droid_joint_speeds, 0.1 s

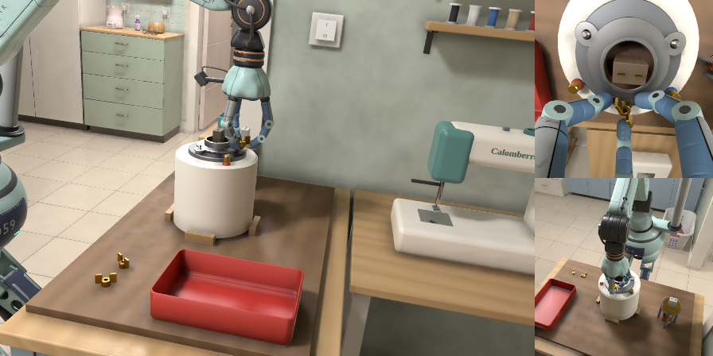R joints -9 24 75 -2 70 -58, 540 79 213, 0 0 -100, 39 92 0, 31, tips 0 -24 147, 20 11 147, -20 12 147. Torso joints 198. Base. Camera 760 -838 494, -16 92 -36, 97 21 10

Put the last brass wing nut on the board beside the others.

[0.00, 0.00, 0.00, 0.00, 0.00, 0.00, 0.80, 0.000, 0.060, 0.000, -0.052, -0.030, -0.001, 0.056, -0.032, -0.001, 0.000, 0.000, 0.000, 0.00]
